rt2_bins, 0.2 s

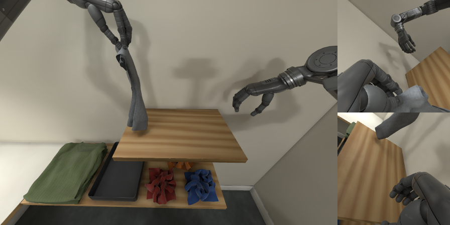R 444 -301 457, 5 12 -99, 34 93 13, 44, tips 15 17 125, 21 77 125, 4 76 126, -12 77 122, -28 79 109. L 475 140 678, 15 -24 -96, -2 97 -25, 0, tips 16 -38 126, 22 -54 127, 3 -53 126, -13 -47 121, -27 -49 109. Base. Head 0 35. Camera 80 -1 707, 81 0 -58, 0 -100 0

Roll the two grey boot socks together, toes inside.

0 128 128 128 128 128 128 138 128 128 128 128 128 128 128 128 128 128 128 128 128 128 128 126 129 127 131 114 134 255 128 128 128 128 128 128 128 128 128 128 128 128 128 128 128 128 128 128 128 128
